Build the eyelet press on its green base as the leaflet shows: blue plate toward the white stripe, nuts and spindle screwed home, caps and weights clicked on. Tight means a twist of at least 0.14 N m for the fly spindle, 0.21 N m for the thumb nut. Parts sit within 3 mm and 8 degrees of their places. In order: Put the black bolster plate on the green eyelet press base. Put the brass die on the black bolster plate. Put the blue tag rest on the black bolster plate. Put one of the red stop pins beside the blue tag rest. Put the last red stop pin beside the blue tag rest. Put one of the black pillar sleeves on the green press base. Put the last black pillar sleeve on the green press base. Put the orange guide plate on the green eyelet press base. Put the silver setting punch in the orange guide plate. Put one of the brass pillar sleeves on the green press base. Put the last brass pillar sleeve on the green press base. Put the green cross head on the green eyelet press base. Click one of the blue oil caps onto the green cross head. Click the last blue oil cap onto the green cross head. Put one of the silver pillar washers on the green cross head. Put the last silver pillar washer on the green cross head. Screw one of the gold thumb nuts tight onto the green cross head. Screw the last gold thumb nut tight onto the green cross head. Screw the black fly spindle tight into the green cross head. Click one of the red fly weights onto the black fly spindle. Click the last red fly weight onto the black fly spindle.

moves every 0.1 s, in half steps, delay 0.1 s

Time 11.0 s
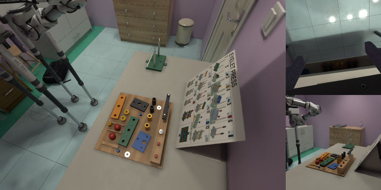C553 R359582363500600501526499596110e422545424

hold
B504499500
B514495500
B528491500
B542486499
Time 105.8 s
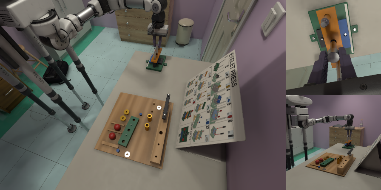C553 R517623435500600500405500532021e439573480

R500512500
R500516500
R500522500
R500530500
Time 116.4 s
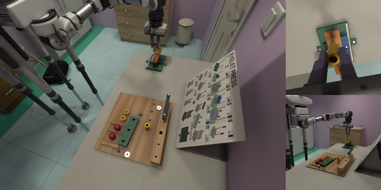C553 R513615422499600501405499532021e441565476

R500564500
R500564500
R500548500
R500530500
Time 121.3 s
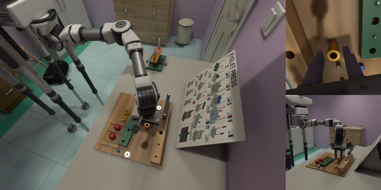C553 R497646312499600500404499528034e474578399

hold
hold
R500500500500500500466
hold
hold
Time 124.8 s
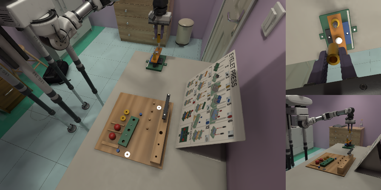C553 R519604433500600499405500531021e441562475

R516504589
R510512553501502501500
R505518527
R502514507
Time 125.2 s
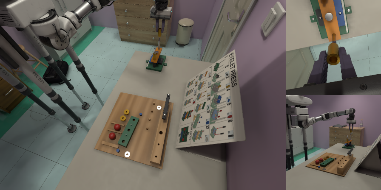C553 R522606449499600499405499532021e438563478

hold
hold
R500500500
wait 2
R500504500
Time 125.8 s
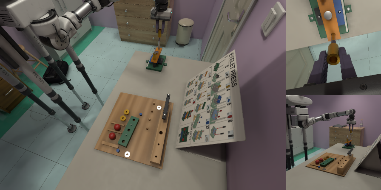C553 R522607449499600499405499532021e438564479

R499510499
R499520499
R500524500
R500528500
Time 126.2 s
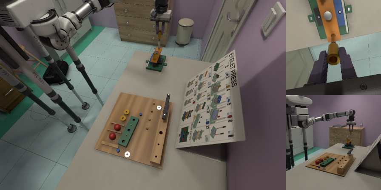C553 R522610449499600500405499532021e438565479

R500530500499500499500
R500542500
R500554500
R500564500
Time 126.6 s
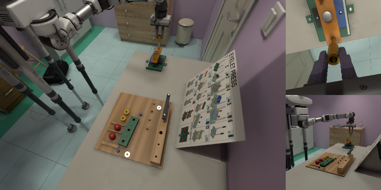C553 R522618449500600499405500532021e437569480

R500564500
R500548500
R499528499
R500512500
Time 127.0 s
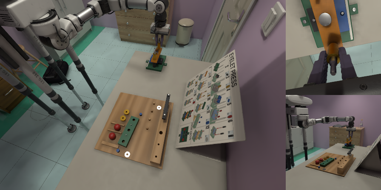C553 R522629449500600499405500532021e437575481

hold
R500500500
hold
R500500500500500500510
R500500500500500500509
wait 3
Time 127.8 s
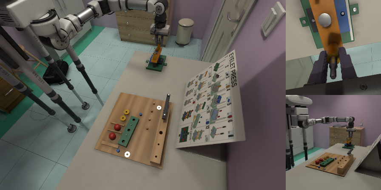C553 R522630449500600499405500532021e437575482

hold
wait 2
R500484500
R500464500
R500434497
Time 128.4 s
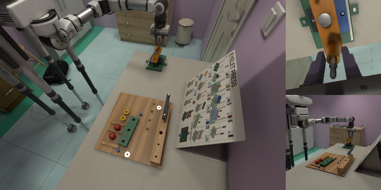C553 R522629449500600499405500532030e437575481

R497416492
R489422471
R482446445
R473474415
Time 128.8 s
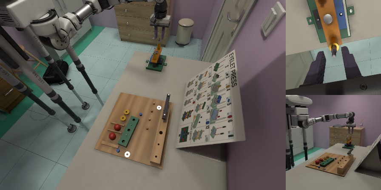C553 R521614447500600499405500532030e437567480

R465492394501502501526
R460502381
R460504378500502500500
R460514378
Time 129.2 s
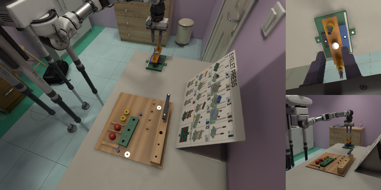C553 R514611427500600500406500533030e440564477

R460524381499502501500e537510469
R462532383499502501500
R462534383
R462534383500502500500
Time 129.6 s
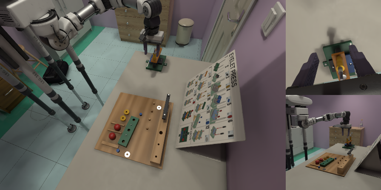C553 R506615402499600500406499534056e447565471

R460534381
R460534381497502500500
R462536383497502500500
R462536383500504500500
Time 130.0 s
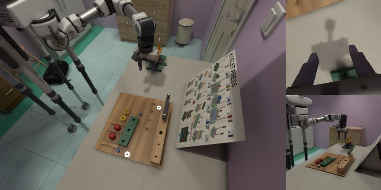C553 R498622378500600500406500535056e457566459

R460534381
R460534381
R460534384497502500500
R460534384
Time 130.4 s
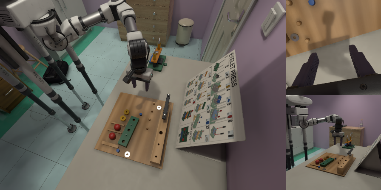C553 R490630353499600501407499537056e467568441

R462534383
R460536381500502500500
R460534384
R463532392500502500500
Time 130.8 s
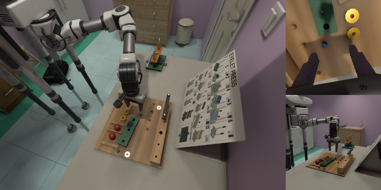C553 R481637329499600500407499538056e473572419

R470530406e502530409
R479532437e499526442
R489528468
R497518492
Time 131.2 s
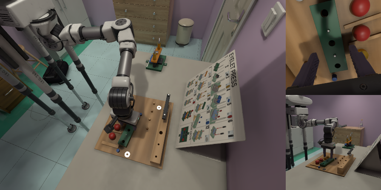C553 R475644311499600501408499539056e474577400

hold
hold
hold
R500508500
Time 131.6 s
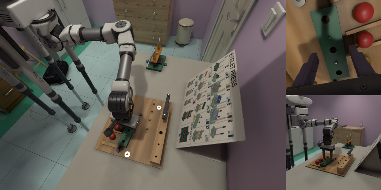C553 R475646309499600501408499538056e474578399

R500516500500502500500
R500524500
R501526499
R500522500
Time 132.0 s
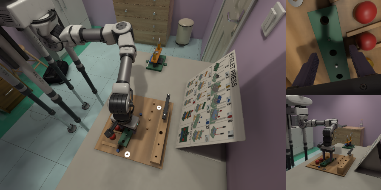C553 R475650309499600501408499539056e474579399

R500516500
hold
hold
hold
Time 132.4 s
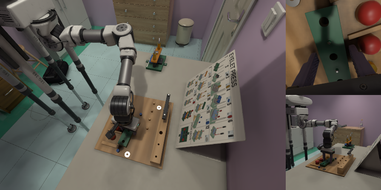C553 R475652309499600501408499539056e474581399

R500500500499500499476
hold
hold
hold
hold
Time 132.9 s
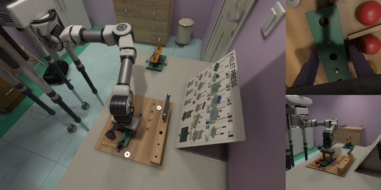C553 R475652309500600500408500539048e474581399

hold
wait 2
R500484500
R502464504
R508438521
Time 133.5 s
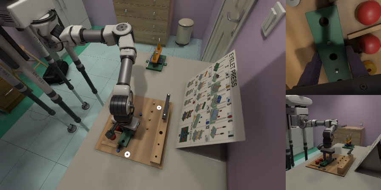C553 R475651310500600500408500539044e474580399

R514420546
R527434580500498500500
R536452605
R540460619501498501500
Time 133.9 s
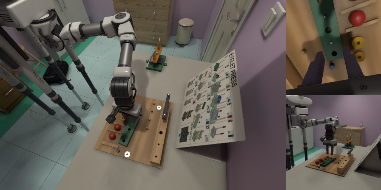C553 R479638321500600500408500539032e474573409

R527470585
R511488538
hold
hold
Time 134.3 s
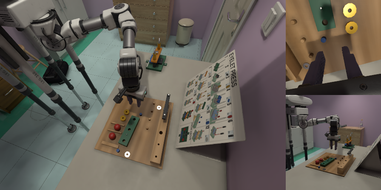C553 R483633335500600500408500538032e472570425

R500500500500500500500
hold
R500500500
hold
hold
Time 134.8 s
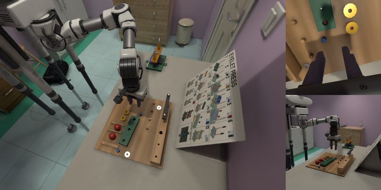C553 R483633335499600500408500538032e472570425

R495506487
R489514468500500500524
R479526437
R473534415
R468540405500502500500
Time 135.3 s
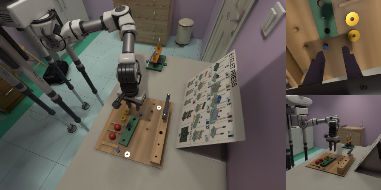C553 R481635329499600500408499538032e473571419

R471540410
R481538438
R490532469
R498518490
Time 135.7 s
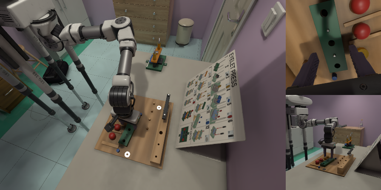C553 R476644311499600501408499539056e474576402

hold
R500500500
hold
R500502500
R500508500
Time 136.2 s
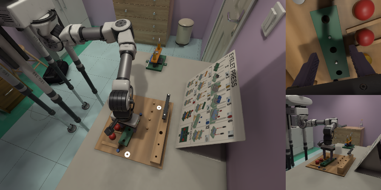C553 R475646310500600500408500539056e474577400

R500516500
R500524500500502500500
R500526500
R500522500
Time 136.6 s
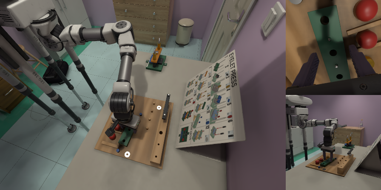C553 R475650310499600500408499540056e474578400

R500514500
R500508500
hold
hold
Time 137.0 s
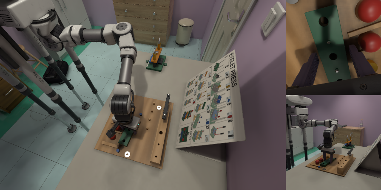C553 R475652310500600500408500540056e474580400

R500498500500500500476
hold
hold
hold
hold
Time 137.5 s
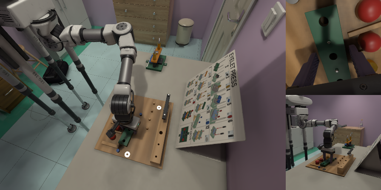C553 R475652310500600500408500540053e474580400

hold
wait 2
R500484500
R502466504
R508440521
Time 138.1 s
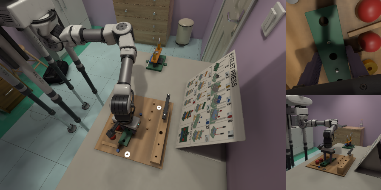C553 R475652310499600500408499540044e474580400

R514420546500498500500
R526424578
R535440603500498500500
R540452619
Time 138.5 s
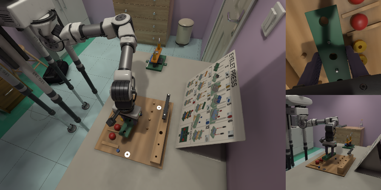C553 R478639319499600500408499539044e474573409

R540452619500498500500
R538452617500498500500
R540450619
R538450620500498500500
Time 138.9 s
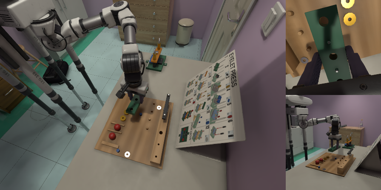C553 R486631343499600500407499538044e470568432

R538452620500496500500e457490596
R540452619
R538452617
R538452617501498499500
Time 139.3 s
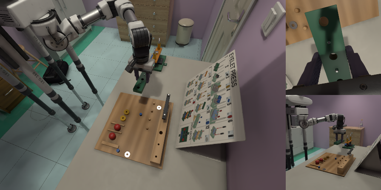C553 R494622367499600499407499536044e461565452

R540452619
R540452619500498500500
R540456619500498500500
R538466620500496500500
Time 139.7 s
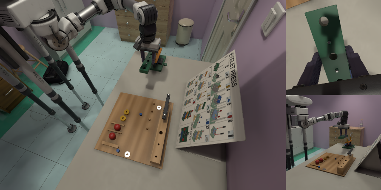C553 R502613391499600499407499536044e451563466

R538478623
R540488624
R540492622500498500500
R535496609
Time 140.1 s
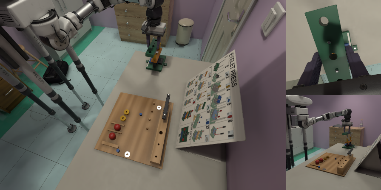C553 R511609416499600499406499534044e442563475

R529498590501498499500
R519506556501498499500
R509512525
R502510504
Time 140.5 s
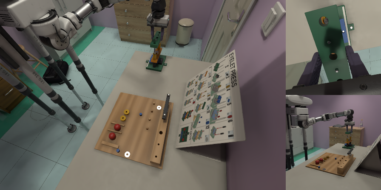C553 R517610435499600499405500533044e438565479

hold
R499494499
hold
R500494500
R500498500
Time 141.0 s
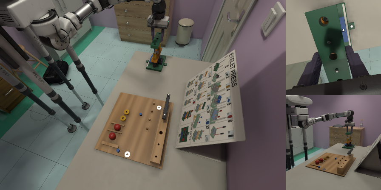C553 R517612436499600499405500533044e438566479

R499504499499500499500
R499512499
R499516501
R500518500
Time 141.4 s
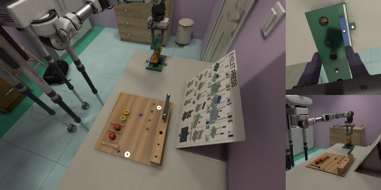C553 R517614436500600499405500533044e438567479

R499518499
R499522499
R499524501
R499520501
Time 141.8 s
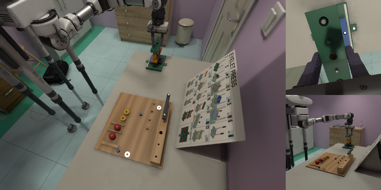C553 R517620436500600499405500533044e438570480

R499512499
R499504499
hold
R500496500
hold
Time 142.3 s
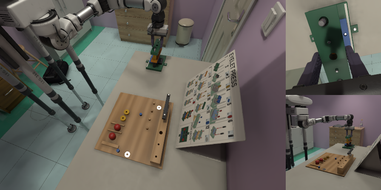C553 R517623436500600499405500533044e438572480

R500502500500500500510
R500502500500500500508
hold
hold
hold
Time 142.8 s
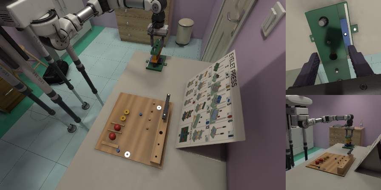C553 R517623436500600499405500533052e438572480

hold
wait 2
R500482500
R498464496
R495450482
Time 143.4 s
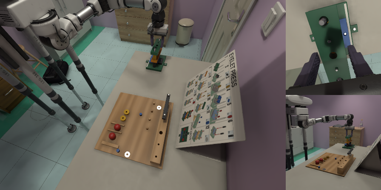C553 R517621436500600499405500533052e438571480

R489452459
R480474427
R474500396500498500474
R470518379
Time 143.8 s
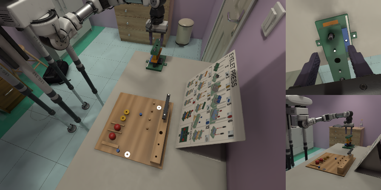C553 R514614425500600499405500532052e440567478

R467528377
R467536377500498500500
R467542377
R467544379
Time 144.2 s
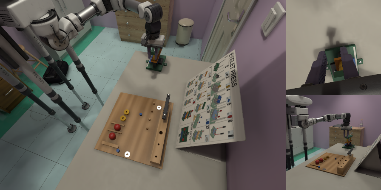C553 R507620400500600500405500531026e448567471

R467544379
R467542379499498501500
R469544378
R469544378500498500500
